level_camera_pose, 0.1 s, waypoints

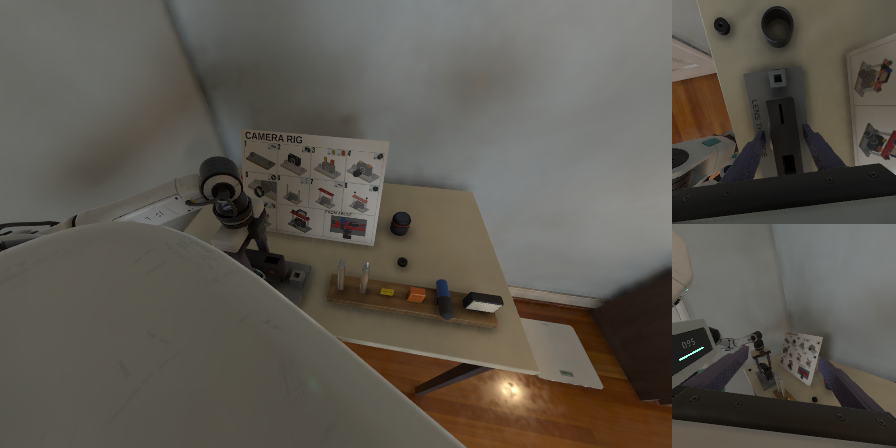R 355 165 106, -77 7 64, 62 34 71, 128. L -199 490 312, -2 100 1, 21 0 98, 68. Base. Head 38 48. Camera 1360, 0 74 67, 100 0 0
R589541277423507564562534571128 L450623328498600501521500598068 B500500500 E500500

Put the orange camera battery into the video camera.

L450613328497600501521500598068 B501500501 E497500
